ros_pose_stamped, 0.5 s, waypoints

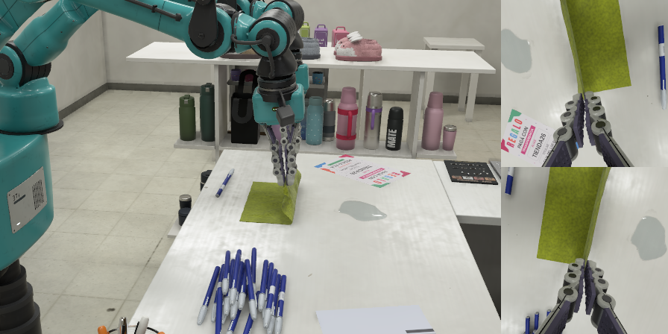R 731 -231 1010, 10 12 -99, 100 0 10, 2. L 730 -64 1010, 10 -12 -99, -99 0 -10, 2. Camera 801 -1243 1402, -12 93 -35, 99 13 1
right_pose: {position: {x: 0.7308, y: -0.2308, z: 1.0099}, orientation: {x: -0.702, y: -0.708, z: -0.078, w: 0.008}}
right_gripper: {position: 0.0024}
left_pose: {position: {x: 0.7298, y: -0.0637, z: 1.0099}, orientation: {x: 0.704, y: -0.706, z: 0.079, w: 0.008}}
left_gripper: {position: 0.0024}

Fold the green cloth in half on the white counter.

right_pose: {position: {x: 0.6666, y: -0.2334, z: 0.9519}, orientation: {x: -0.705, y: -0.707, z: -0.042, w: 0.043}}
right_gripper: {position: 0.0054}
left_pose: {position: {x: 0.6653, y: -0.0644, z: 0.9519}, orientation: {x: 0.707, y: -0.705, z: 0.044, w: 0.038}}
left_gripper: {position: 0.0048}
